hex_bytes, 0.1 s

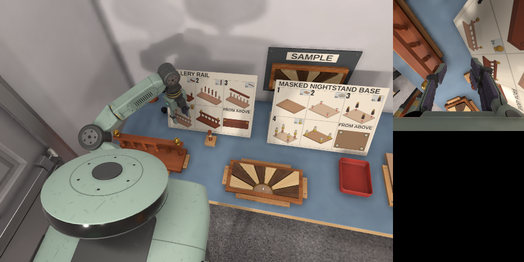R -176 881 724, 1 100 0, 70 0 71, 52. Base. Camera 1047, -9 81 58, 99 12 0

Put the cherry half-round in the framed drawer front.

95E7F37FD801806753910800800800
